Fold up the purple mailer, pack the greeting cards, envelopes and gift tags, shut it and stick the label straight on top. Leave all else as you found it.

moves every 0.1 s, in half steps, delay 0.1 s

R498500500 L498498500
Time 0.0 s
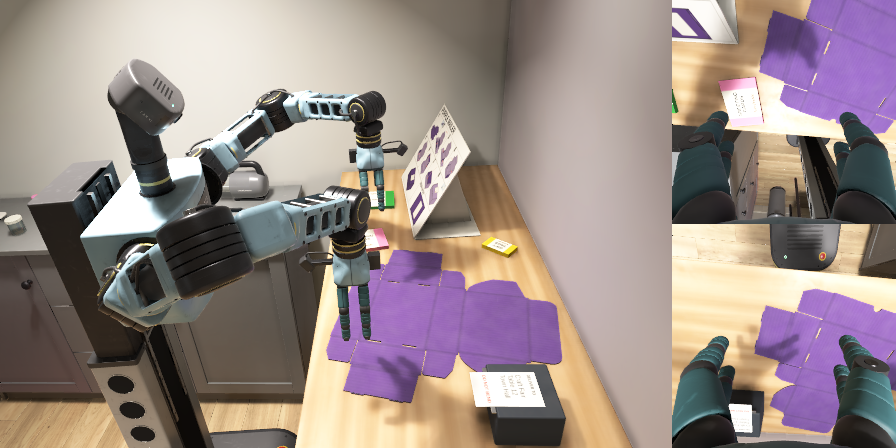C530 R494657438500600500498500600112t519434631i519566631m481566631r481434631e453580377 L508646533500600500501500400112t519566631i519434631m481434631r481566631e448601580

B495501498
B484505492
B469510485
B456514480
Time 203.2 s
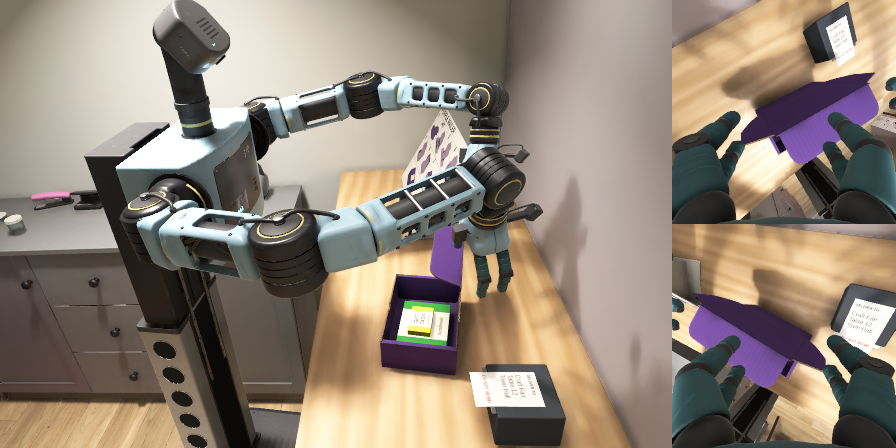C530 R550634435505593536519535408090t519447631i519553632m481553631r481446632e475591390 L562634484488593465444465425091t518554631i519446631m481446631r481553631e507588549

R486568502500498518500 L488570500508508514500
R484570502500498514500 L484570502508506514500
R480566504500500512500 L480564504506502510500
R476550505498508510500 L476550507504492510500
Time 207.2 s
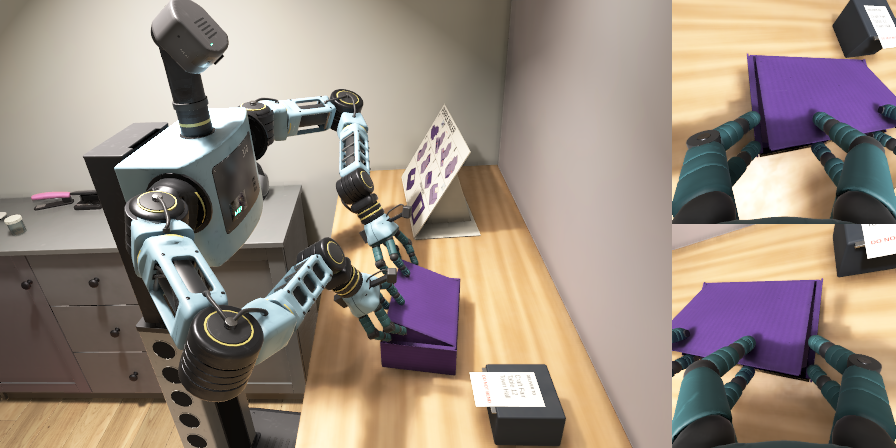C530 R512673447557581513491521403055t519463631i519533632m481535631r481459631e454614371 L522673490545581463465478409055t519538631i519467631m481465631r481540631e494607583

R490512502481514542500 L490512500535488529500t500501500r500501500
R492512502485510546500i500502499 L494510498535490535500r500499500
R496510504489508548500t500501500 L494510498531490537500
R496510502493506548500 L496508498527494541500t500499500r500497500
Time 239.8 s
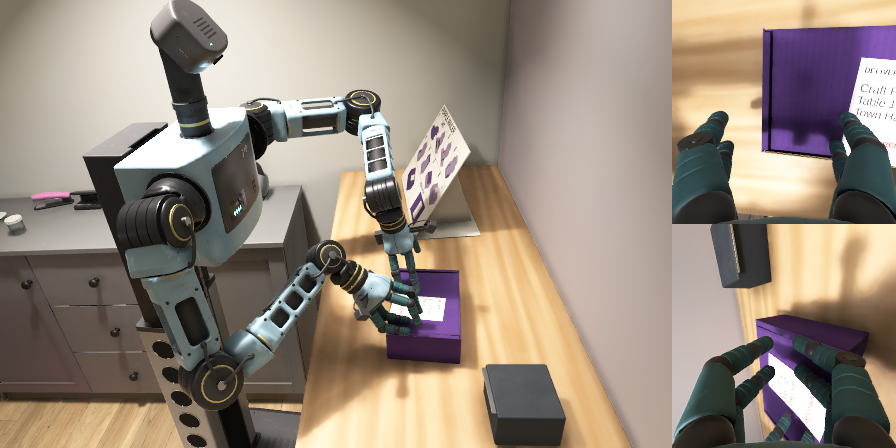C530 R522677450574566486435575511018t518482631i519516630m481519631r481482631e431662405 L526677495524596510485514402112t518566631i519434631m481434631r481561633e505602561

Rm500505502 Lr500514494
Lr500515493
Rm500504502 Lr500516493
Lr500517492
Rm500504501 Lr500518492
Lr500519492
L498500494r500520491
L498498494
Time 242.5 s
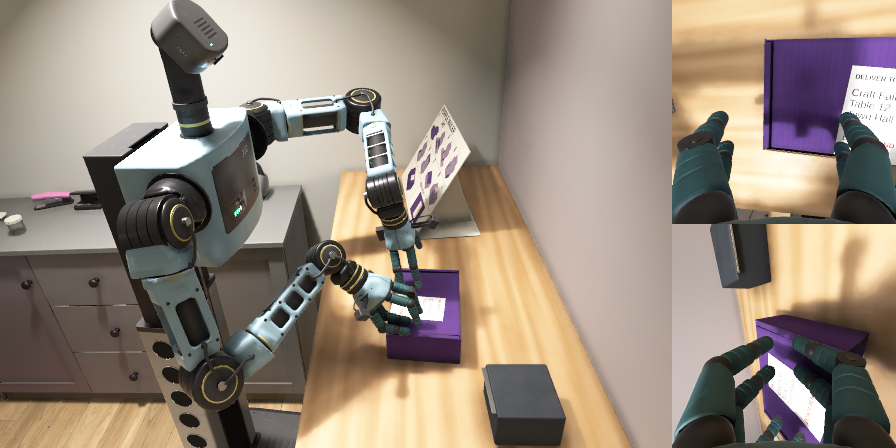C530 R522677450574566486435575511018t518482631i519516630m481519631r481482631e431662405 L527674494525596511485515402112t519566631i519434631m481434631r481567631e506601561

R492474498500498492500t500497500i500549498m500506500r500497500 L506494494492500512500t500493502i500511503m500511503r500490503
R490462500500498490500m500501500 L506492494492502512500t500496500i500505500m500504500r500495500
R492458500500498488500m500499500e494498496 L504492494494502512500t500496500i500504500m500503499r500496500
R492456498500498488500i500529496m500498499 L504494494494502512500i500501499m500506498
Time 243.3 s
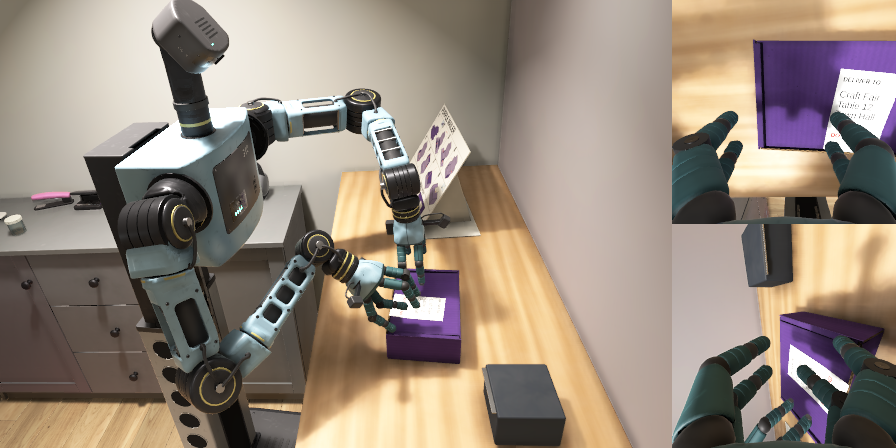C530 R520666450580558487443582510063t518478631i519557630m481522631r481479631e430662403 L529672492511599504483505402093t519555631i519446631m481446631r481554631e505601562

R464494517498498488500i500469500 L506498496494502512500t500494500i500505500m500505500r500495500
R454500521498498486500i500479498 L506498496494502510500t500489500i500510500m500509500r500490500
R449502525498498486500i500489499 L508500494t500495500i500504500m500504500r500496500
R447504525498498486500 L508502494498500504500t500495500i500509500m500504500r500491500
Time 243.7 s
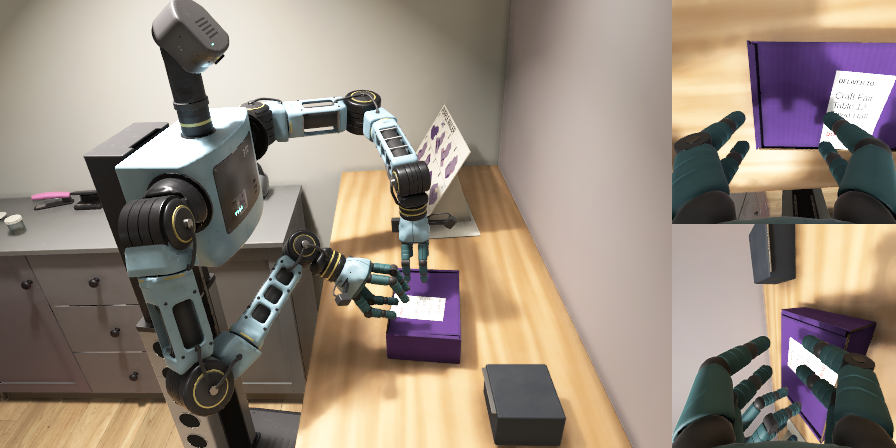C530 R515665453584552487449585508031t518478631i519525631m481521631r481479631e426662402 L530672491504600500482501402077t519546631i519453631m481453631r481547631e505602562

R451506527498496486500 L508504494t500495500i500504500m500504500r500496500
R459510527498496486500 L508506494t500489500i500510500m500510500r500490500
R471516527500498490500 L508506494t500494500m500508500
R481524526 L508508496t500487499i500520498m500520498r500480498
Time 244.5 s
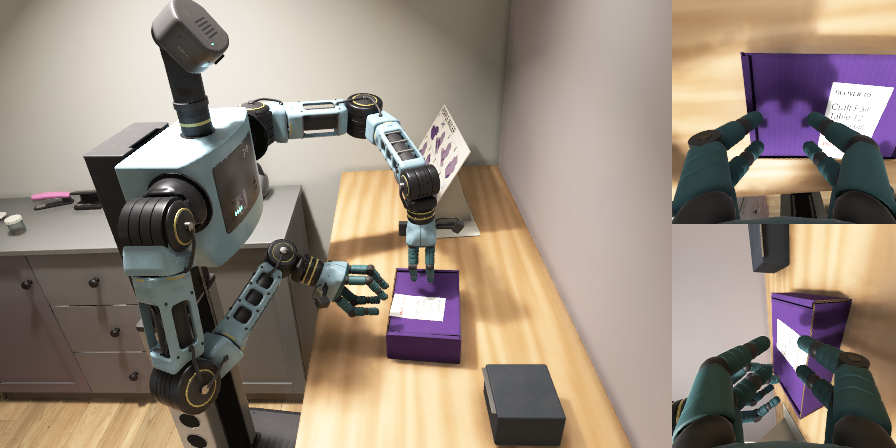C530 R506671462589544488457590506027t518478631i519522631m481521631r481479631e419663404 L534674489502600500482500402045t519531631i519470631m481469631r481530631e506603560

R505540532 L506514496t500496500i500505500m500504500r500495500
R505534526 L502522498t500496500i500504500m500504500r500496500
R506526518 L500528500t500497500i500504500m500504500r500496500
R508520512 L498532500t500487497i500519494m500520494r500481494
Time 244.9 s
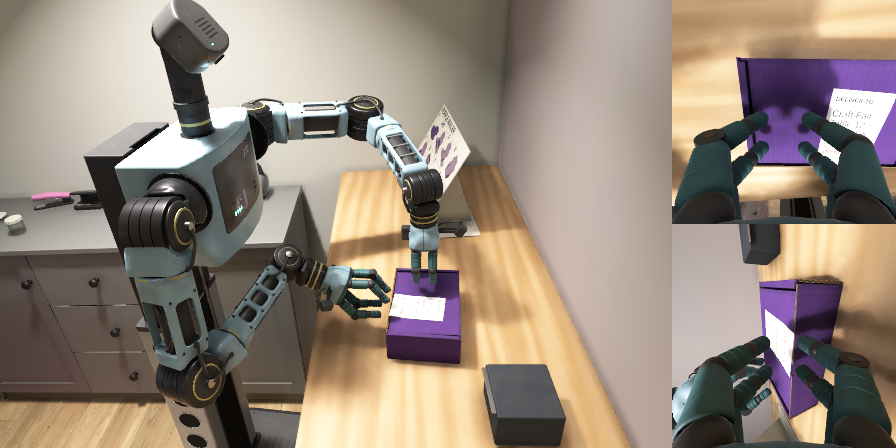C530 R507678468589544487457590506027t518478631i519522631m481521631r481479631e420664409 L535676488502600500482500402033t519525631i519476631m481475631r481524631e506604558

R512514504 L498532500t500496500i500506499m500506499r500494499
R512512500 L498528500t500489497i500515495m500515495r500485495
R508508498 L498520500t500505502i500490503m500491503r500510503
R504504498 Lt500507503
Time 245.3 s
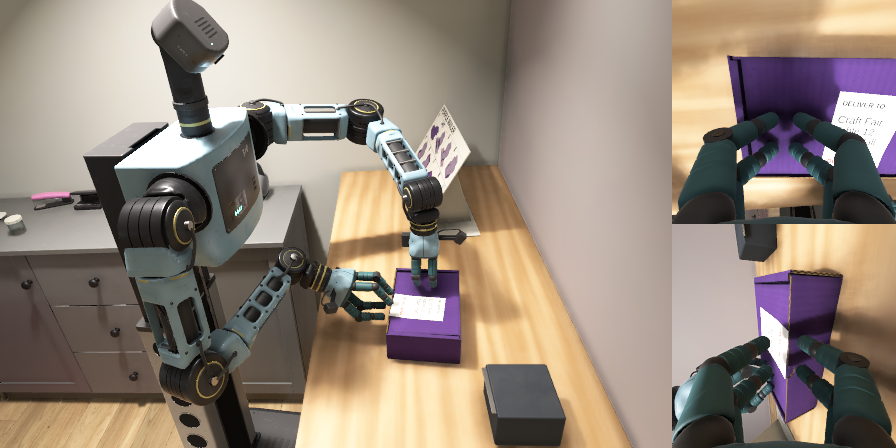C530 R509680468589544488457590506027t518478631i519522631m481521631r481479631e421665410 L535680488503600499482499402011t519516628i519489628m481488628r481511628e506607558

Lt500510504
Lt500511503i500489503m500489503r500511503
Lt500511503i500490503m500489503r500510503
Lt500512503i500489503m500488503r500510503
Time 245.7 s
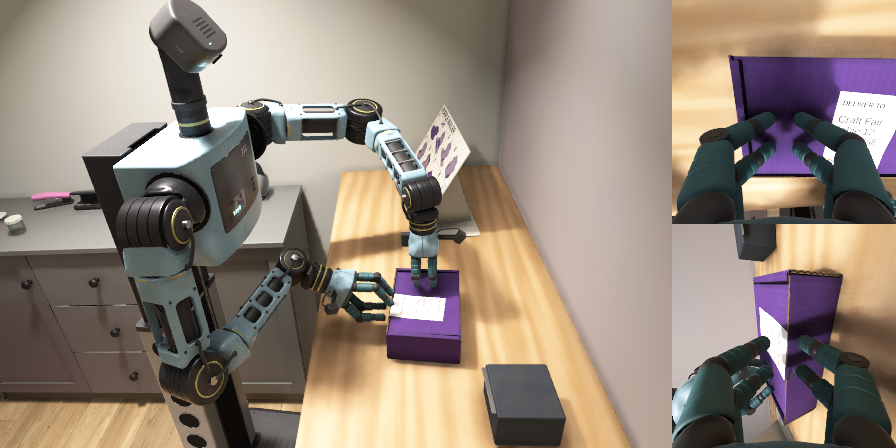C530 R509681468589544488457590505027t518478631i519522631m481521631r481479631e422665410 L535680488503600499482499402019t519518630i519483629m481483629r481518629e506607558

Lt500512503i500489503m500488503r500511503
L498518500t500512503i500488503m500488503r500511503
R498498500 Lm500489503r500511503
Lt500510502i500489502m500489502
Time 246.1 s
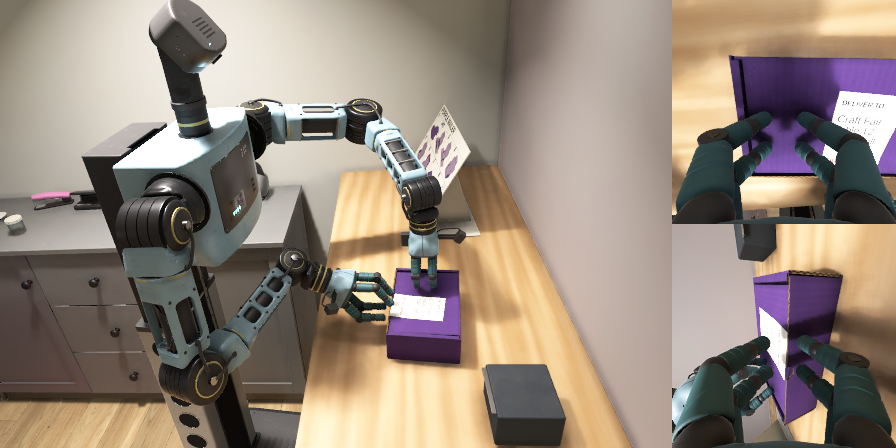C530 R509681468589544488457590506027t518478631i519522631m481521631r481479631e422665410 L535680488503600499482499402027t519522631i519479631m481478630r481521631e506607558

Lt500510502i500490502m500490502r500510502
Lt500509502m500490502
Lr500510501
Lt500508502
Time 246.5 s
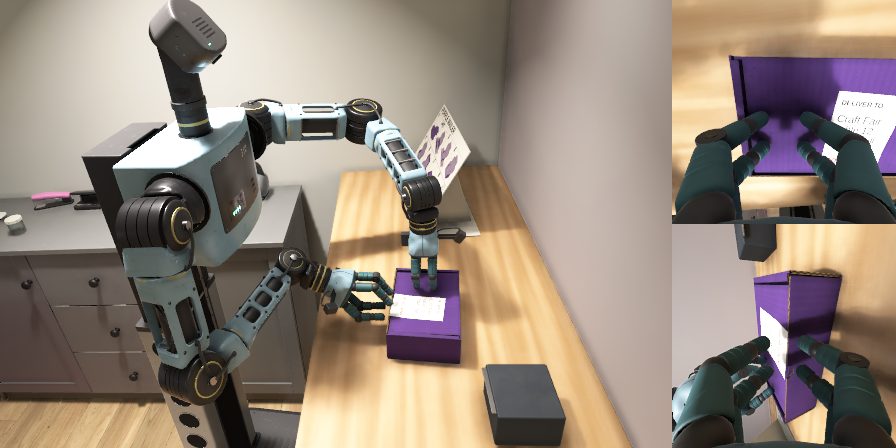C530 R509680468589544488457590506027t518478631i519522631m481521631r481479631e421665410 L535680488503600499482499402032t519524631i519476631m481476631r481523631e506607558

Lt500507502
R504500498 Lm500492502r500506501
R510500496 Lt500507501r500504501
R516500494 Lt500507501i500493502m500493502r500502501
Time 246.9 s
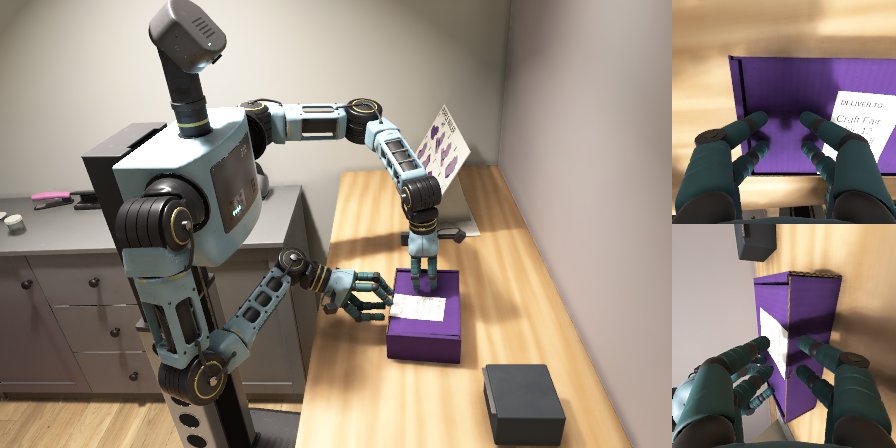C530 R509680468589544488457590506027t518478631i519522631m481521631r481479631e421665410 L535680488503600499482499402032t519524632i519475631m481476631r481528632e506607558

R520498494 Li500494502r500501501
R520496494 Lt500505501i500495502m500494502r500502501
R516494496 Lt500496499i500504499m500504499r500495499
R512492498 Lt500491498i500511497m500511497r500489497
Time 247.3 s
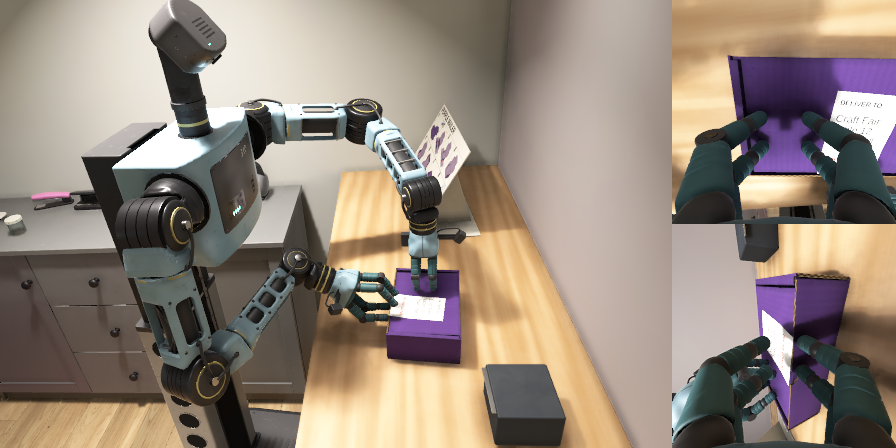C530 R511680467589544488456590506028t518478631i519522631m481521631r481479631e423664409 L535680488503600499482500402035t519526632i519475632m481475632r481528632e506607557

R512492498 Lt500487496i500516495m500516495r500484495
R510490498i500497499 Li500516495r500484496
R510490498i500495499 Lt500494499i500510498m500508498r500491498
R508488500i500493499 Lt500499501i500500501m500499501r500499501
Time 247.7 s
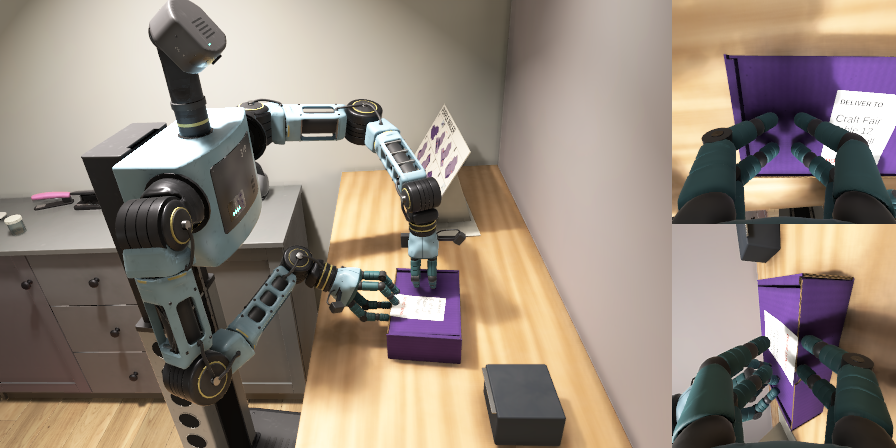C530 R512679467589544488456590506032t518478631i519527632m481523631r481479631e423665410 L535681487503600499481499402013t519517628i519488627m481489628r481514628e506607557

R506488500i500492498 Lt500502502i500494502m500494502r500503502
R506490502i500490498 Lt500503502i500493502m500493502r500505502
Ri500489498m500497499 Lt500504502i500493502m500492502r500506502
Ri500489498m500496499 Li500493502m500493502
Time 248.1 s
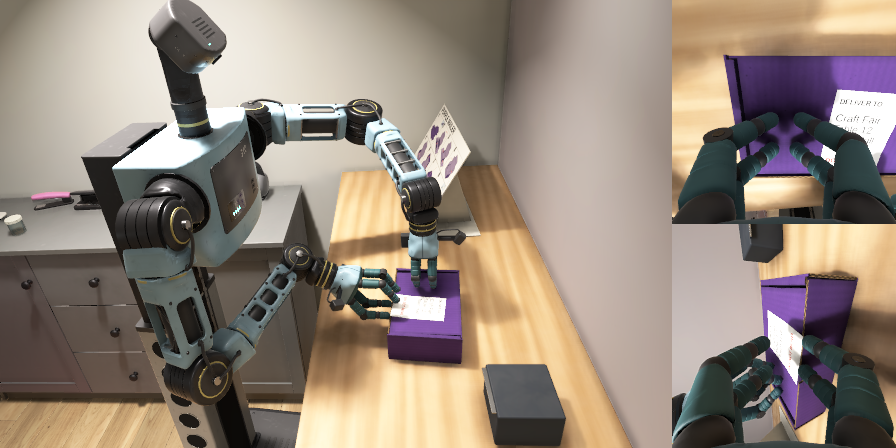C530 R512677467589545488456590506032t518478631i519527632m481524632r481479631e424664410 L535680488503600498482499402015t519518629i519486628m481487628r481514629e506607558

Ri500488498 Lm500493502r500506502
Ri500487497 Lt500504502i500494502
R506498500i500487497 Li500494502r500506502
Ri500486497m500497499 Lm500494502
R506496500i500486497 L500518504
R508496500m500497500 L500522504
R508494500i500485496
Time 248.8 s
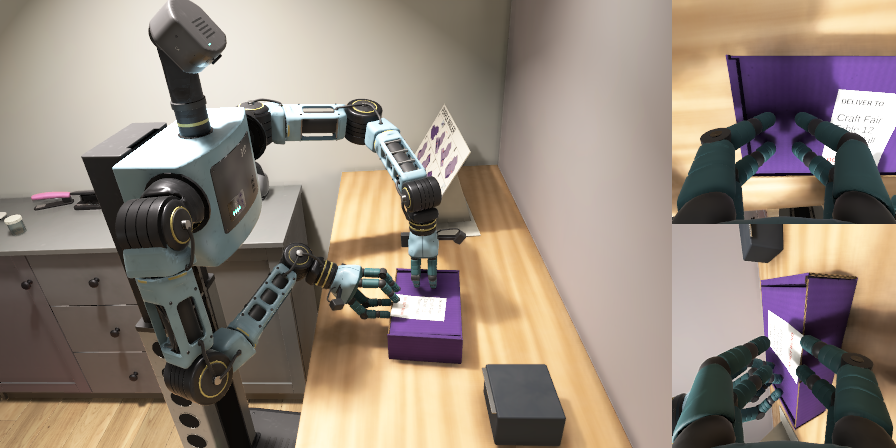C530 R512677467589545488456589506030t518478631i519525632m481521631r481479631e424664410 L535680488503600499482499402019t519519630i519483629m481483629r481517629e506607558

R510494500m500501500
Ri500485496m500502500
R512494500
R510494500
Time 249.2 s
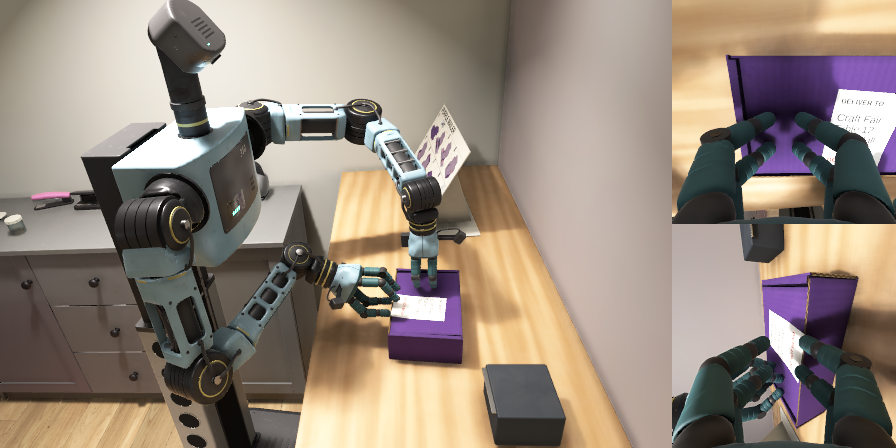C530 R512676467589545488456589506029t518478631i519523631m481520631r481479631e424664410 L535680488503600498482499402019t519519630i519483629m481483629r481517629e506607557

R510492500
Ri500485496
Ri500503501
Ri500510502 Li500494502
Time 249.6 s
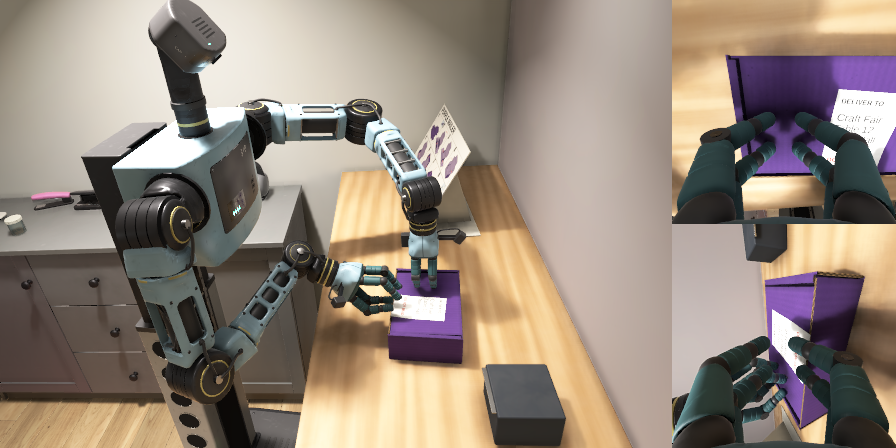C530 R513675467589544488456590506016t518478631i519511628m481521631r481479631e425664410 L535680488503600498482499402019t519519630i519483629m481483629r481517629e506607558

R502500500i500511503
hold
hold
hold
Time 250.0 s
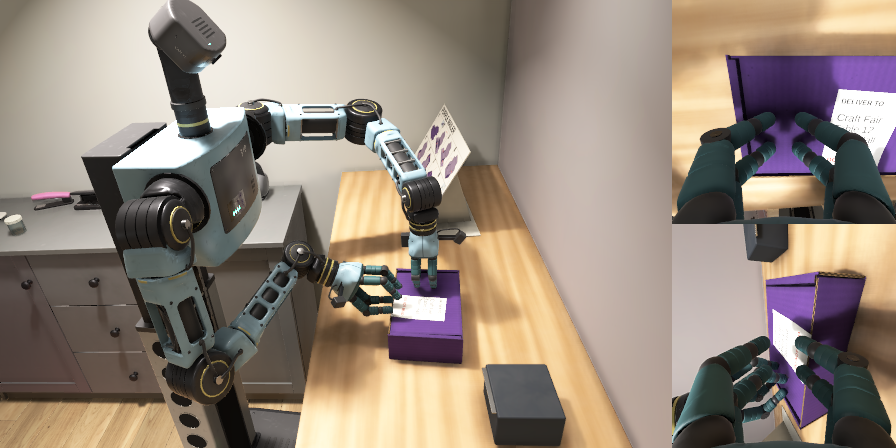C530 R513675467589544488457590506025t518478631i519520631m481521631r481479631e425664410 L535680488503600498482499402019t519519630i519483629m481483629r481517629e506607558

hold
hold
R504502502
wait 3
R494504506498510492500 L498526504
R488506512496518484500 L498528504
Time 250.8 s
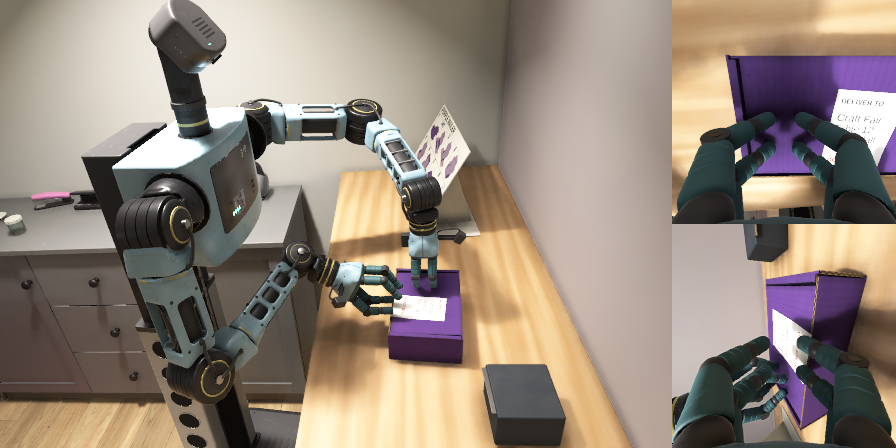C530 R514675467589544488457590506027t518478631i519521631m481521631r481479631e425664410 L535680488503600498482499402019t519519630i519483629m481483629r481517629e506607558

R482506516495526478500
R482508518495526476500
R490510516496522480500
R500514514498516486500
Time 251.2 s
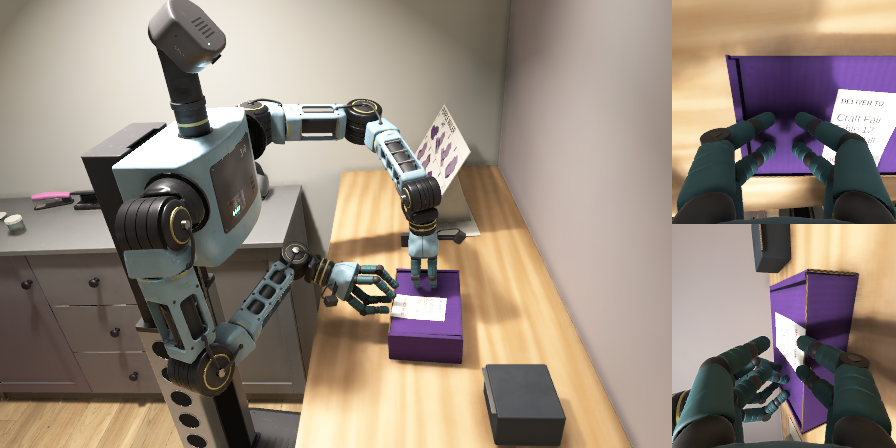C530 R511676469591534476467594508027t518478631i519521631m481521631r481479631e424666416 L535680488504600498482499402019t519519630i519483629m481483629r481517629e506607557

R510512510498508492500
R516508504
R518504500
R516502498
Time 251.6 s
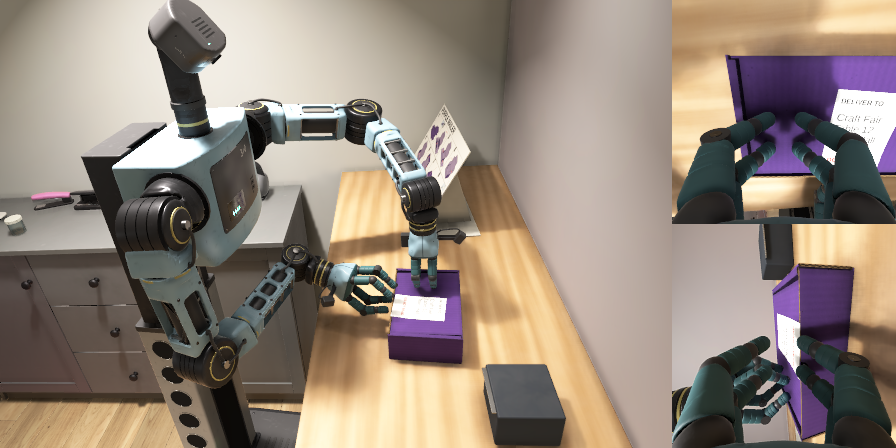C530 R511677470591527469474596509027t518478631i519521631m481521631r481479631e424666421 L535680488504600498482499402019t519519630i519483629m481483629r481517629e506607557

R514500498
R516498498
hold
Ri500500501m500501501
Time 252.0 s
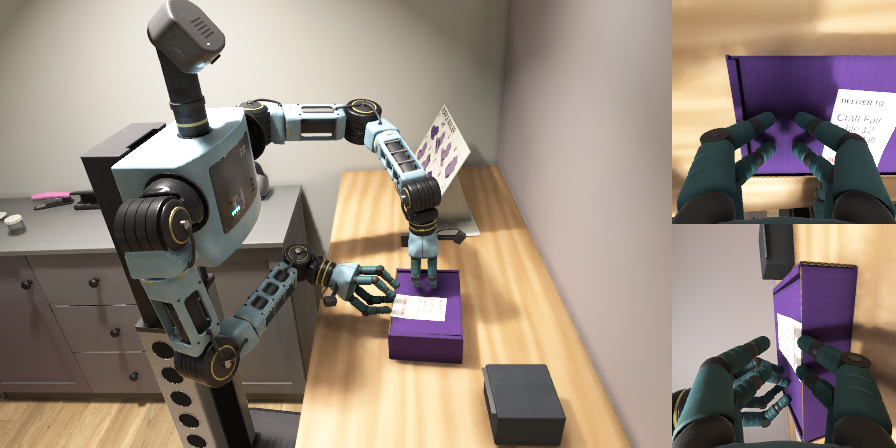C530 R512677470591528469474596509027t518478631i519522631m481521631r481479631e425666421 L535680488504600498482499402019t519519630i519483629m481483629r481517629e506607557

hold
Ri500499501
Ri500498501
hold
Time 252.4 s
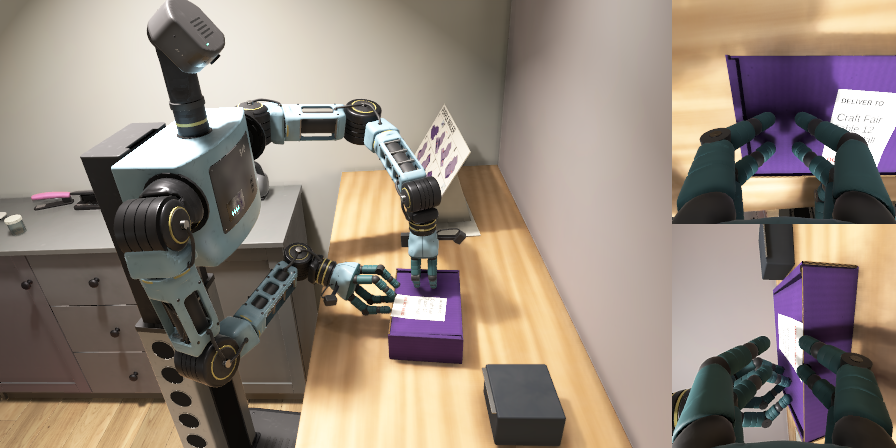C530 R513677470591528469473596509029t518478631i519523631m481522631r481479631e425666421 L535680488504600498482499402019t519519630i519483629m481483629r481517629e506607557

R514502498
R516500498m500499500
R518498498i500497500
R518496498
R518494498
R518492498i500495500
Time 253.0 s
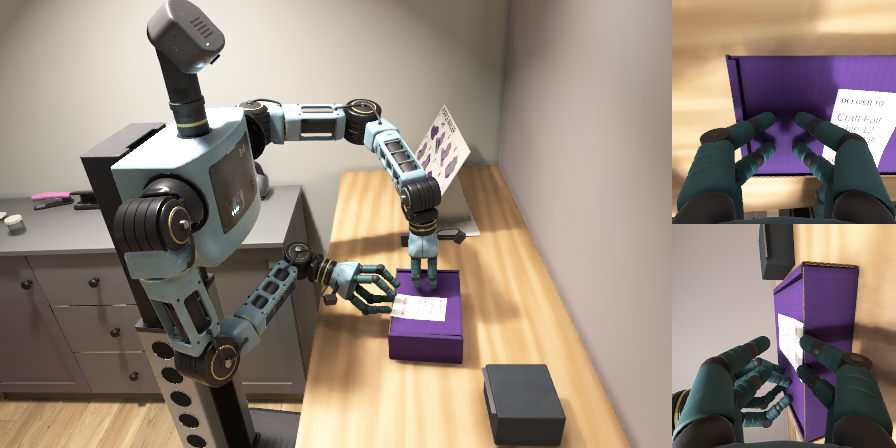C530 R513677470591529469473596509030t518478631i519524631m481522631r481479631e425666421 L535680488504600498482499402019t519519630i519483629m481483629r481517629e506607557

R518492498i500493500
R518492498i500491500
R518492498i500489499
R518490498i500487498
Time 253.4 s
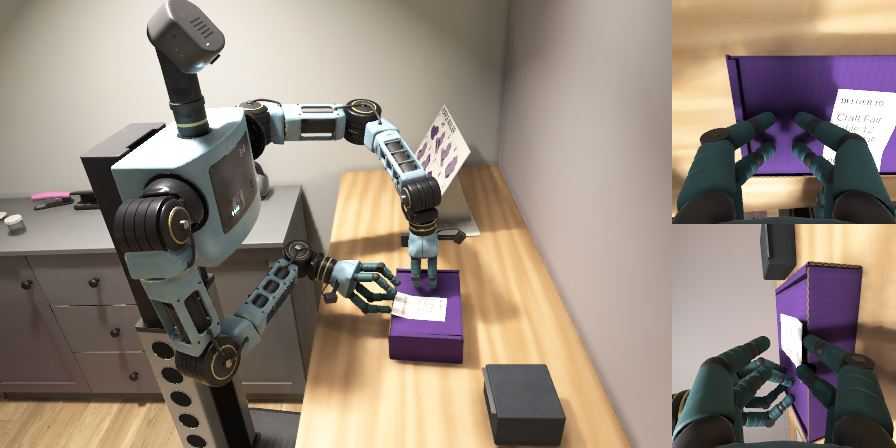C530 R513675470591529469472596509034t518478631i519528632m481521631r481479631e426666421 L535680488504600498482499402019t519519630i519483629m481483629r481517629e506607557

R518492498i500485497
R518494498i500482497m500501501
Ri500479496
Ri500477495
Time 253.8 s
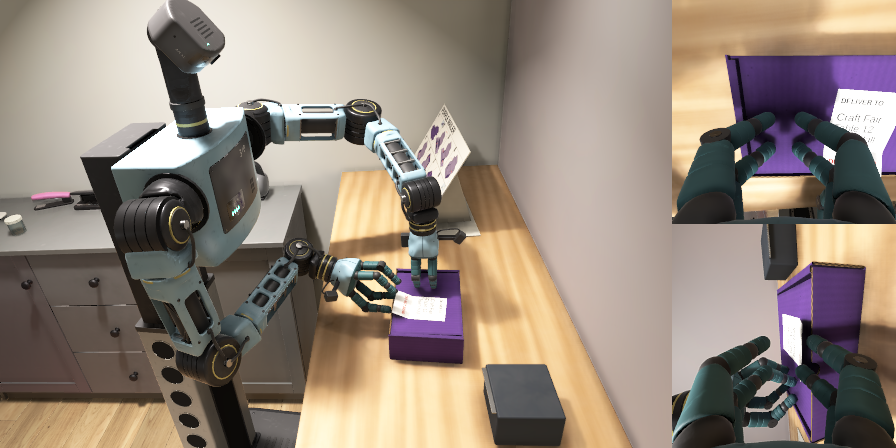C530 R513674470590529469472596509037t518478631i519532633m481521631r481479631e426666422 L535680488504600498482499402019t519519630i519483629m481483629r481517629e506607557

hold
Ri500501500m500501500
Ri500509502
Rm500500499
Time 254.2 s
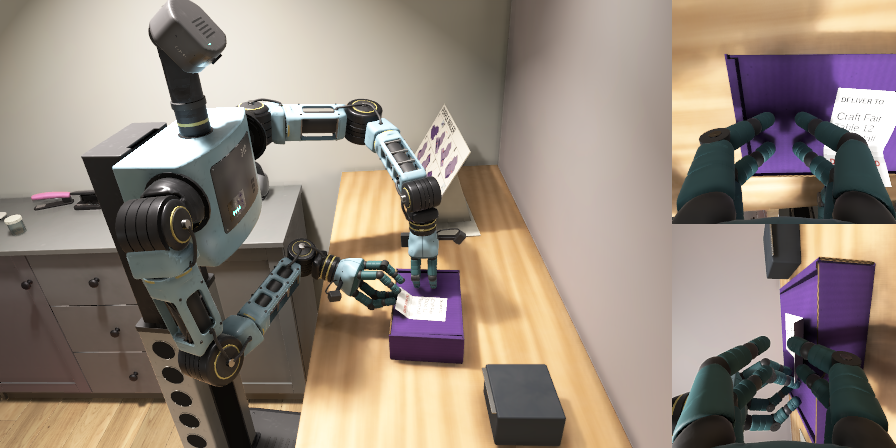C530 R515674470591528469474596509017t518478631i519511629m481522632r481479631e427666421 L535680488504600498482499402020t519519630i519483629m481483629r481518629e506607558

R504502502502506502500i500509502
R504502502504518508500i500509502
R506502502506522516500t500498500i500511502m500501499r500498500
R508502500508516522500i500512502
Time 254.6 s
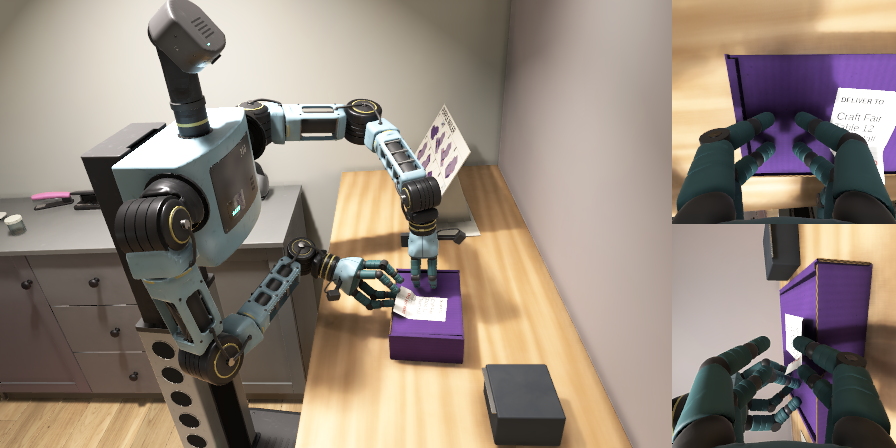C530 R515674470590529467473596510023t518478631i519517630m481523631r481479631e427666423 L535680488504600498482499402020t519519630i519483629m481483629r481518629e506607557

R508502498508508522500i500511501
Ri500508501m500499500
hold
Rm500496500
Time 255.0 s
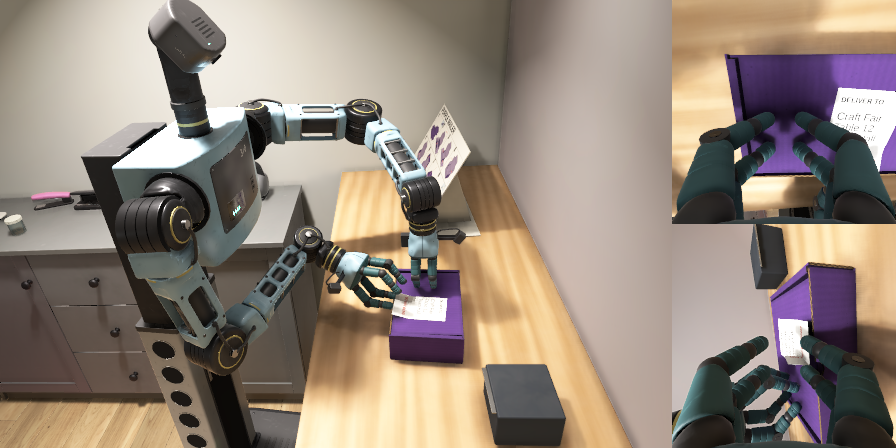C530 R515674470584540462464592516033t518476631i519525631m481527631r481477631e427666429 L535680488504600498482499402020t519519630i519483629m481483629r481518629e506607557

Ri500504501m500495500
hold
Ri500502501m500494499
Rm500494499
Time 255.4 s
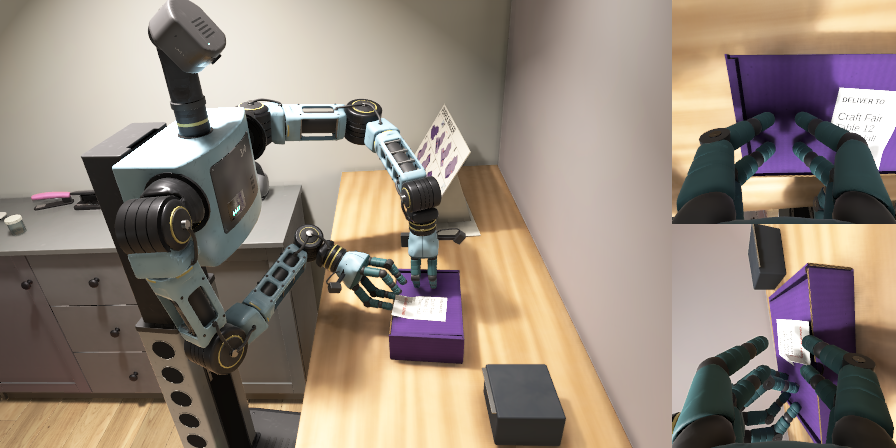C530 R515674470583541462463591517034t518476631i519526631m481526632r481477631e427666429 L535680488504600498482499402020t519519630i519483629m481483629r481518629e506607557

Ri500497499m500496499
Ri500495499
R504502498m500499500
R506502498m500501500
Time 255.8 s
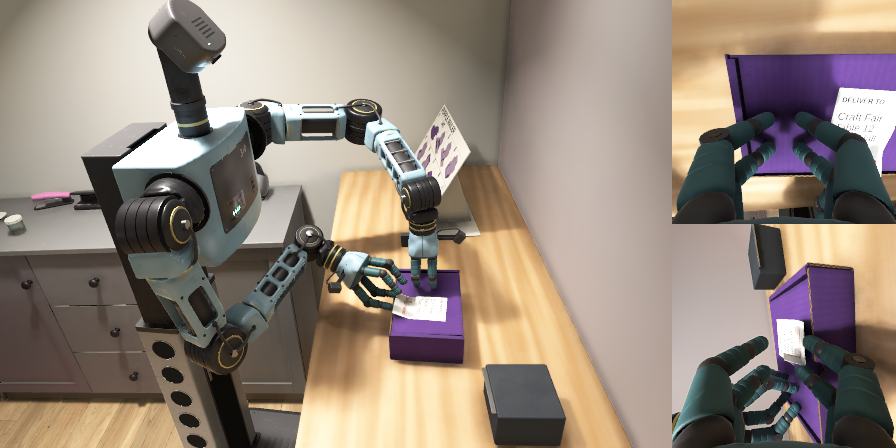C530 R515674470583540462463591517034t518476631i519526631m481521631r481477631e427666429 L535680488504600498482499402020t519519630i519483629m481483629r481518629e506607557

hold
hold
R506504500498502506500m500502501
R508506504498502512500m500503501
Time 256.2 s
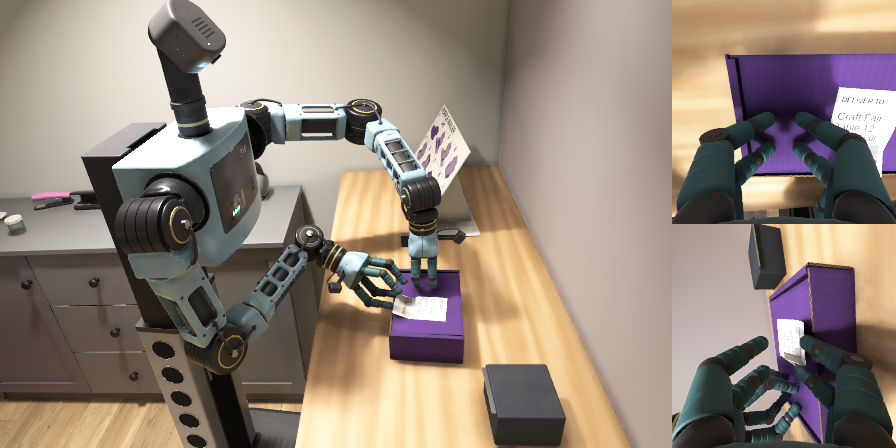C530 R515674470583540462463591517031t518476631i519524631m481521630r481477631e427666429 L535680488504600498482499402020t519519630i519483629m481483629r481518629e506607557

R510508506496504516500
R510508506496502518500m500503501
R510510504496502514500
R510510502498502508500
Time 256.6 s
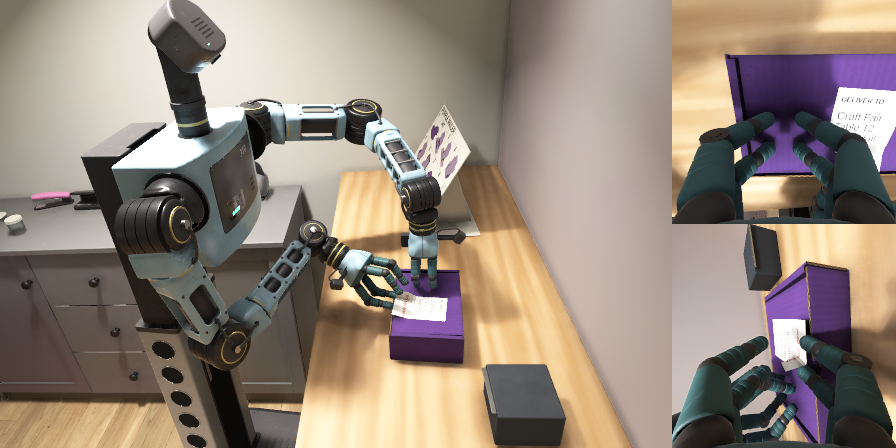C530 R516675470580546460457589516031t518476631i519524631m481523631r481477631e429666432 L535680488504600498482499402020t519519630i519483629m481483629r481518629e506607557

Rm500502501
hold
hold
R508502500
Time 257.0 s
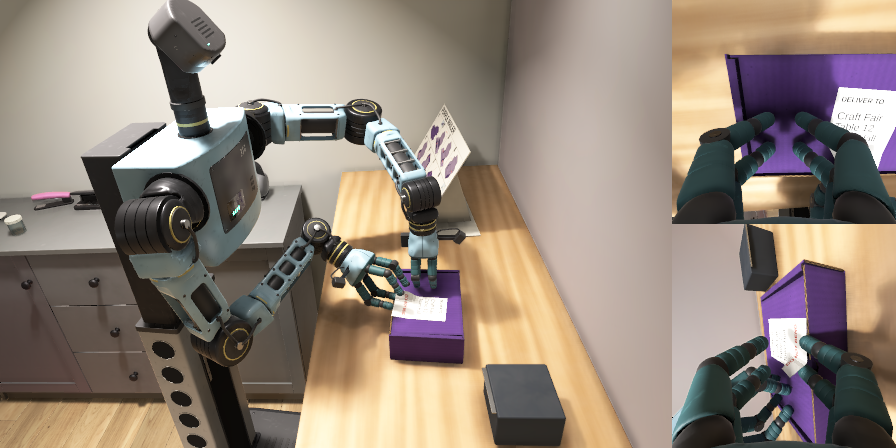C530 R516676471578548459454587516031t518476631i519524631m481524631r481477631e430665433 L535680488504600498482499402020t519519630i519483629m481483629r481518629e506607557

hold
hold
R504502500502514498500
R502500500506524496500
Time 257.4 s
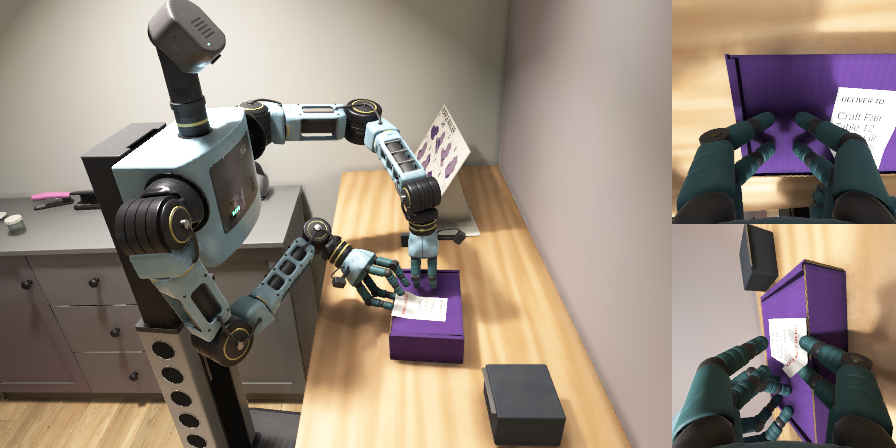C530 R516676471577548459454587516031t518476631i519524631m481524631r481477631e430665433 L535680488504600498482499402020t519519630i519483629m481483629r481518629e506607557

R502498496512524490500
R502496494520518484500
R502496490526510479500
R500496490529506475500
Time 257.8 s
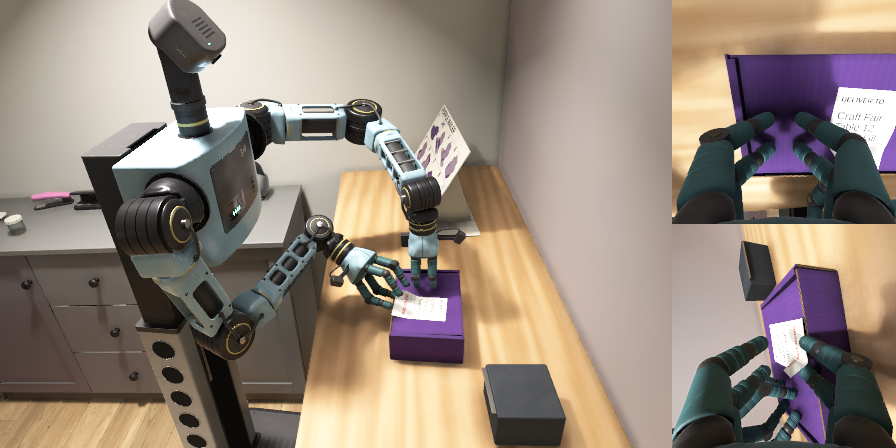C530 R516675470575547453460588526031t518476631i519524631m481524631r481477631e430665437 L535680488504600498482499402020t519519630i519483629m481483629r481518629e506607557

R500496488533504473500
R502494490535504473500m500499500
R504496492528502481500
hold
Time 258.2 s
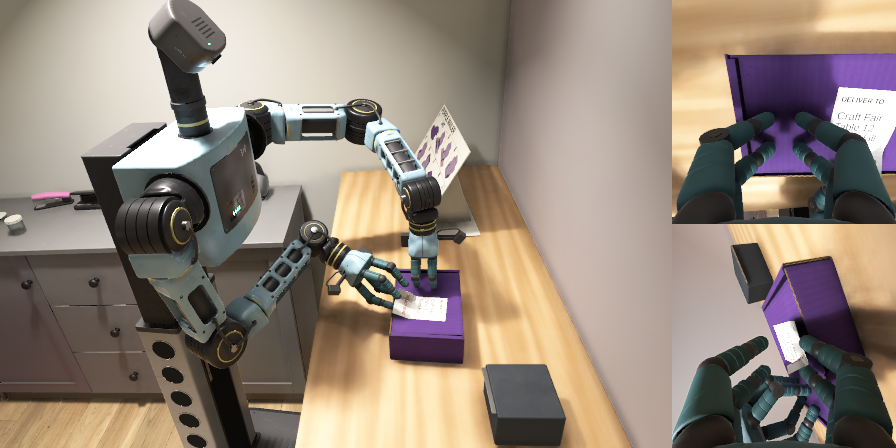C530 R516674469580544459474587543031t518476631i519524631m481525632r481477631e426666433 L535680488504600498482499402020t519519630i519483629m481483629r481518629e506607558

hold
Rm500499499
R502502500
hold
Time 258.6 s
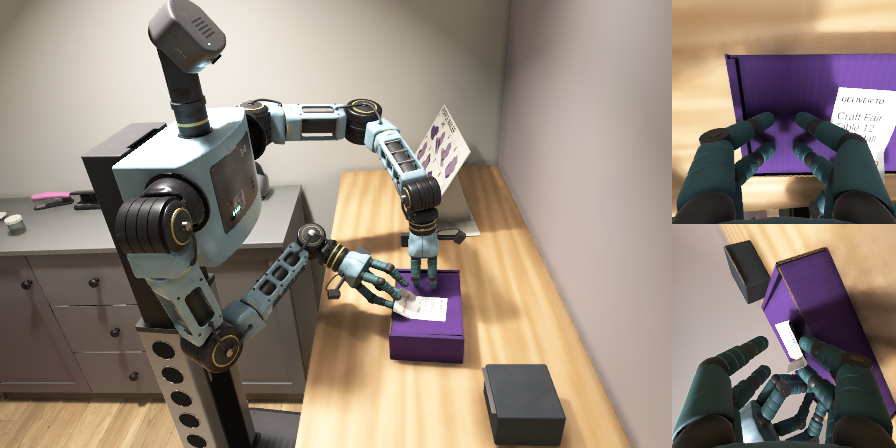C530 R516674468582543462478584549031t518476631i519524631m481524632r481477631e425666431 L535680488504600498482499402020t519519630i519483629m481483629r481518629e506607558

hold
hold
hold
R506502498506488500500
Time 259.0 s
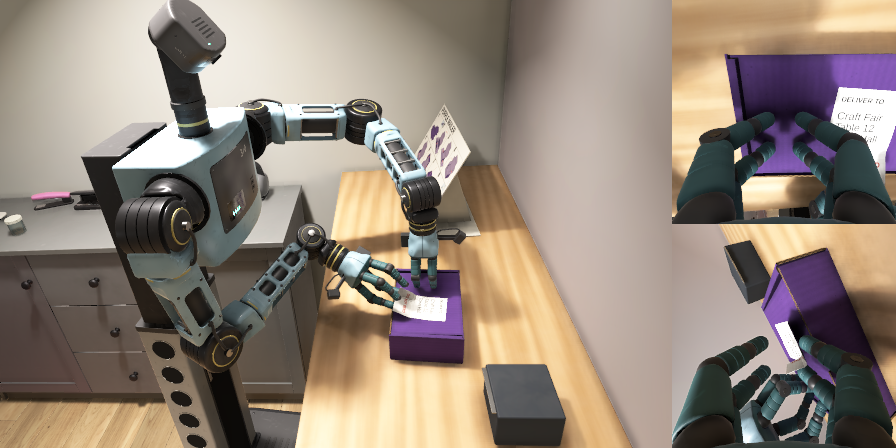C530 R516674468582543462478584549031t518476631i519524631m481523631r481477631e425666431 L535680488504600498482499402020t519519630i519483629m481483629r481518629e506607558

R510502494512476502500
R512504492518462504500
R514504490520454508500
R518502492516448510500
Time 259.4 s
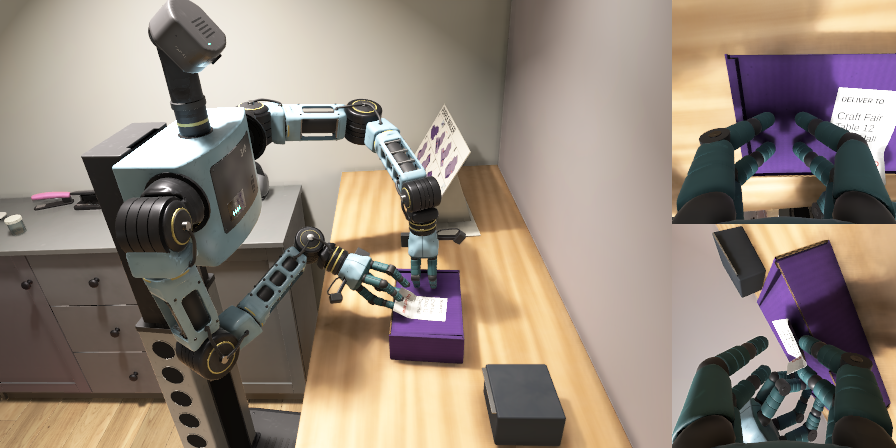C530 R517674468585546473472582550031t518476631i519523631m481523631r481477631e423667425 L535680488504600498482499402020t519519630i519483629m481483629r481518629e506607558

R518500494512448512500
R516500496508462508500
Rm500501501
R506500500502492502500
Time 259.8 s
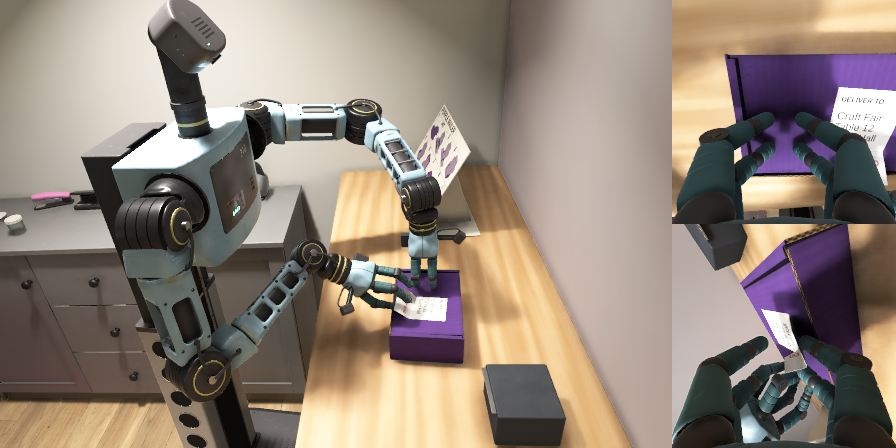C530 R519674468586552501454576547031t518476631i519523631m481523631r481477631e423665412 L535680488504600498482499402020t519519630i519482629m481483629r481518629e506607558

hold
R502502500
hold
R504502502492498504500
